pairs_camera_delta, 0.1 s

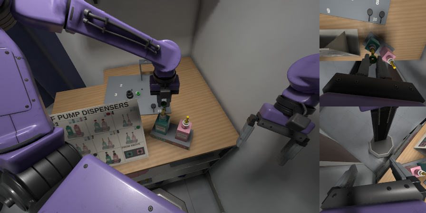R 274 119 393, -22 86 46, -89 -37 27, 94. L 15 -15 559, 0 59 81, 100 -4 3, 22. Base. Head 28 54. Camera 700, 0 -59 -81

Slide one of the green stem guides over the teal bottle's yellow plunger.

R: position x=+0 y=+0 z=+0 | L: position x=+0 y=+14 z=+18 grip=-5 | base forward=+0 left=+0 turn_left=+0.0
